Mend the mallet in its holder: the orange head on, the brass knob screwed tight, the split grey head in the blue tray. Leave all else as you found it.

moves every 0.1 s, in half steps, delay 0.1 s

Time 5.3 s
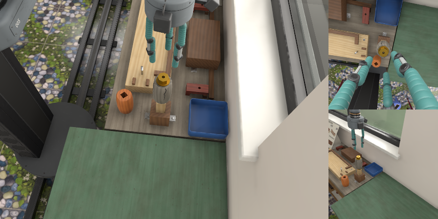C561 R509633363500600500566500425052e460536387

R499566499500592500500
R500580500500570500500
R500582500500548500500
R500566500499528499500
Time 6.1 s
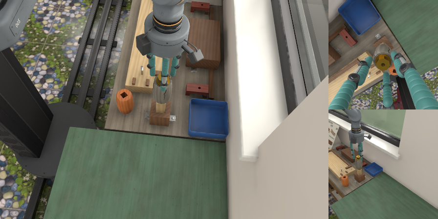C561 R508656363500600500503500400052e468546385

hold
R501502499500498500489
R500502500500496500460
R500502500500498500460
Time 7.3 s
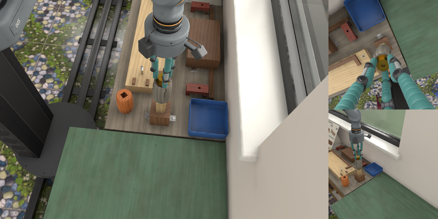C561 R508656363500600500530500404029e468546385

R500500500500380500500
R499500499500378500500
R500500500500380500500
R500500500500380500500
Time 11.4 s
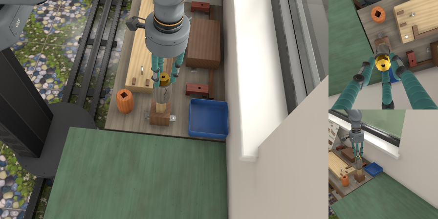C561 R509656363500600500479500598040e469541378

R500500500500620500500
R499500499500620500500
R500500500500620500500
R500500500499620499500
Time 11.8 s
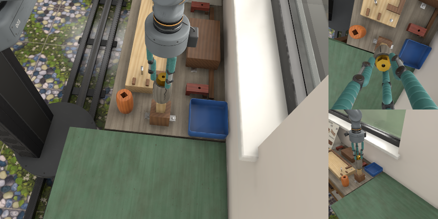C561 R508656363500600501564500577040e469543381

R500500500500618500500
R500498500500618500500
R501500499500620500500
R500500500500620500500
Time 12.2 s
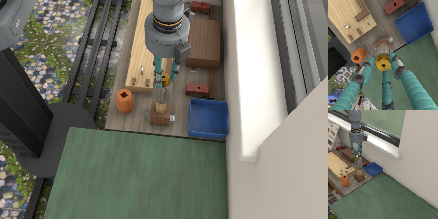C561 R508656363500600500600500499040e468544383

R500500500500620500500
R500500500500620500500
R500500500500616500500
R499500501500602500500
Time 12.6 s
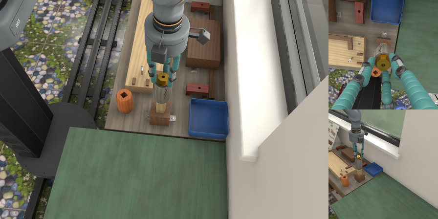C561 R508656363500600500561500421040e468545384

R500500500500584500460
R500500500500550500500
hold
hold
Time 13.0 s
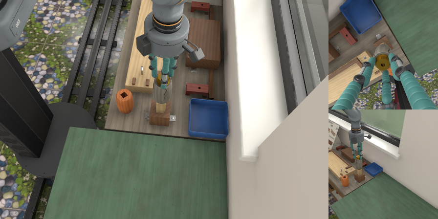C561 R508656363500600500505500400035e468546385

hold
hold
R500500500500492500500
R500500500499450501500
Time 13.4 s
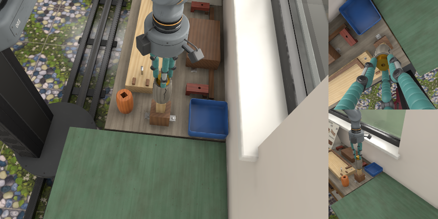C561 R508656363500600500505500400030e468546385

R500500500499406501500
R500500500500384500500
R500500500500380500500
R500500500500380500500
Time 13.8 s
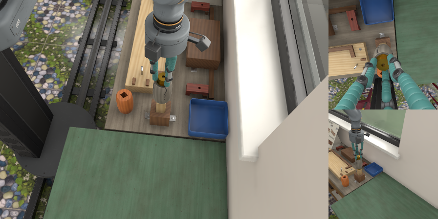C561 R508656363500600500559500419030e468545384

R500500500500380500500
R500500500499380499500
R500500500499380499500
R500500500500380500500
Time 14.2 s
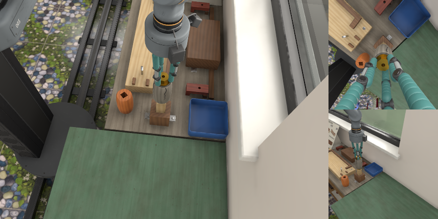C561 R508656363500600500600500495030e469543383

R501500499500380500500
R500500500500380500500
R500500500499380499500
R500500500499380499500
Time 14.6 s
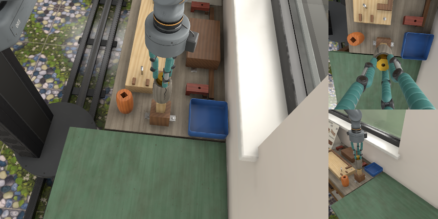C561 R508656363500600500566500575030e469542380

R500500500500380500500
R500500500500380500500
R500500500500380500500
R500500500500380500500
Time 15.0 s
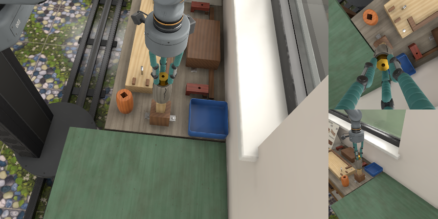C561 R508656363500600500482500598030e469541378

R500500500500378500500e500498497
R500500500500380500500
R501500501499380499500
R501500501500380500500
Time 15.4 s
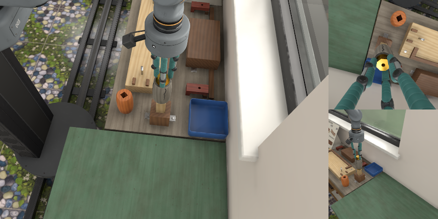C561 R508656363500600500412500548030e469541377

R500500500500384500500
R500500500500396500500
R500500500500416500500
R500500500500452500500
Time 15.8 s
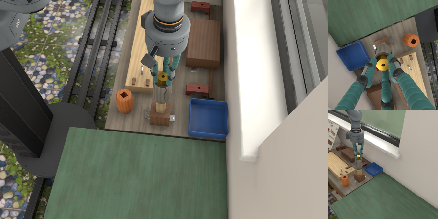C561 R508656363500600500406500465030e469540374

hold
hold
hold
R500500500500500500510
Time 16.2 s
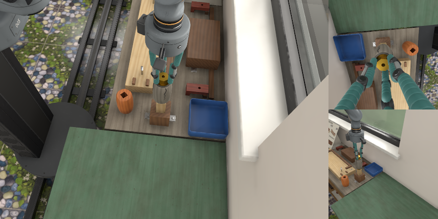C561 R508656363500600500416500446030e468540374

hold
hold
hold
hold
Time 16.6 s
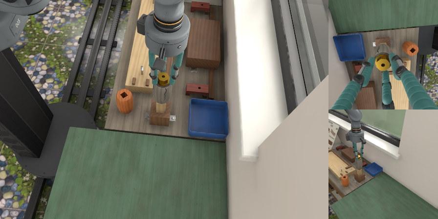C561 R508656363500600500416500446040e468540374

hold
R500500500501526499500
R500500500501574499500
R500500500500608500500
R500500500500618500500
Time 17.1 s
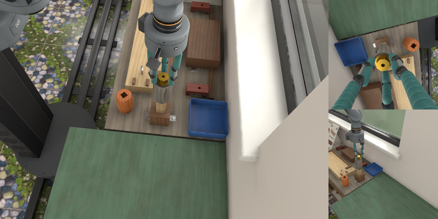C561 R508656363500600501405500469040e468540374

R500500500500620500500
R500500500500622500500
R500500500500620500500
R500500500500620500500
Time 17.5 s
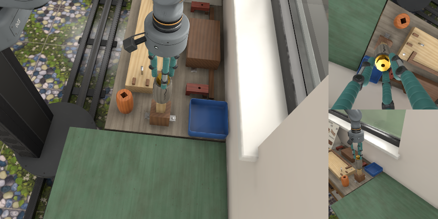C561 R508656363500600500416500555040e469540376

R500500500500620500500
R500500500500620500500
R500500500500618500500
R500500500500620500500
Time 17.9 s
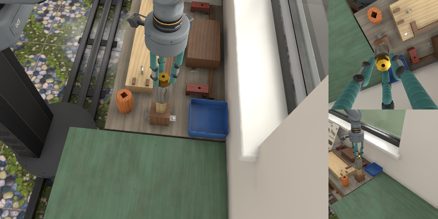C561 R508656363500600500490500600040e469541379

R500500500500620500500
R500500500501620499500
R500500500500620500500
R500500500500620500500
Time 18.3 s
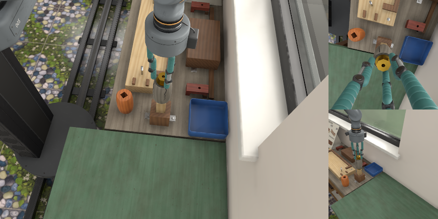C561 R508656363500600500572500570040e469542381

R500500500500620500500
R500500500500620500500
R500498500500618500500
R500500500500620500500
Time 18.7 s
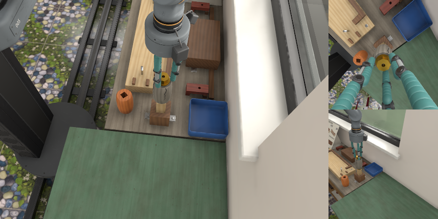C561 R508656363500600500599500487040e469543382

R500500500500620500500
R500500500500620500500
R500500500500610500500
R500500500499596501500
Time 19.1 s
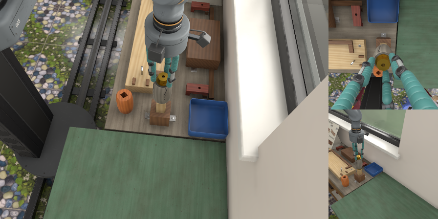C561 R508656363500600501552500415040e468545384

R500500500499568501460
R500500500500530500500
hold
R500500500
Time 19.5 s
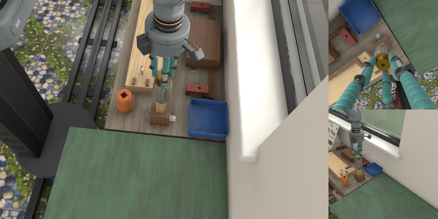C561 R508656363500600500504500400034e468546385

hold
hold
R500500500500474500500
R500500500500426500500
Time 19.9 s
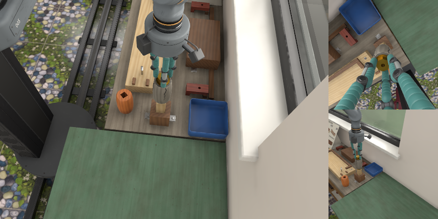C561 R508656363500600500505500400030e468546385

R500500500500392500500e500500500
R500500500500380500500
R499500501499380499500
R500500500499378499500
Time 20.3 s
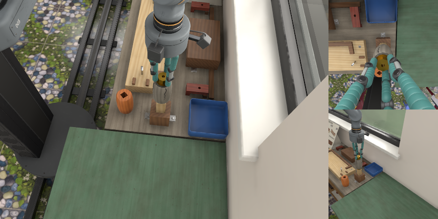C561 R508656363500600500567501426030e468545385

R500500500500380500500
R500500500500380500500
R500500500500380500500
R500500500500380500500
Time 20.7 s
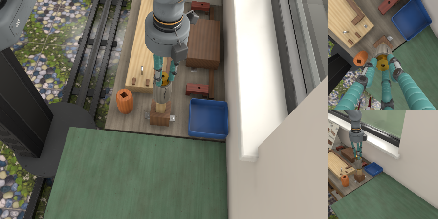C561 R508656363500600500600500507030e468544383

R500500500500380500500
R500500500500380500500
R500500500500380500500
R500500500500378500500
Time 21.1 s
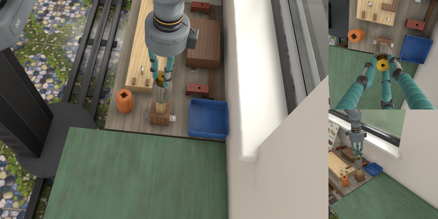C561 R508655363500600500557500582030e469542381

R501500499500380500500
R501500499500382500500
R500500500500380500500
R500500500500378500500
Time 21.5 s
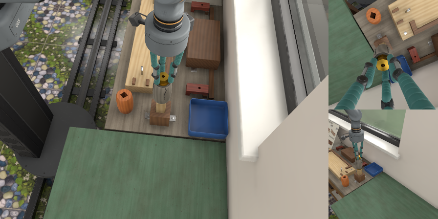C561 R508655363500600500472500596030e469541379

R500500500500380500500
R500500500500380500500
R500500500500380500500
R500500500500380500500
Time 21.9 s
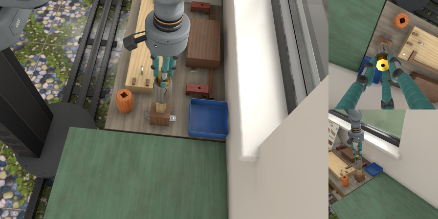C561 R508655363500600500407500537030e469540376

R500500500500390500500
R500500500500404500500
R500500500500434500500
R501500501500468500500
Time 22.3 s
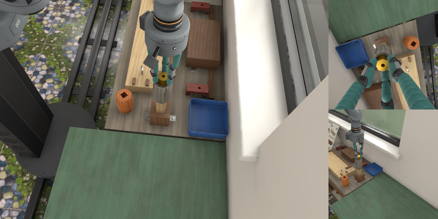C561 R508655363500600500409500458030e468540374

hold
hold
hold
R500500500
R500500500501500499510
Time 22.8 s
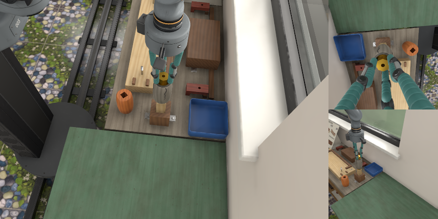C561 R508655363500600500416500446030e468540374

hold
hold
hold
hold
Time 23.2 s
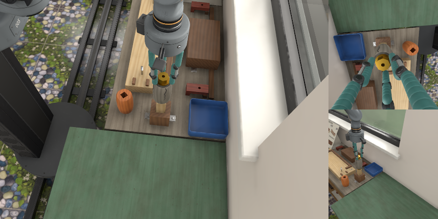C561 R508655363500600500416500446040e468540373

hold
R500500500500528500500
R500500500500574500500
R500500500500608500500
R500500500500620500500
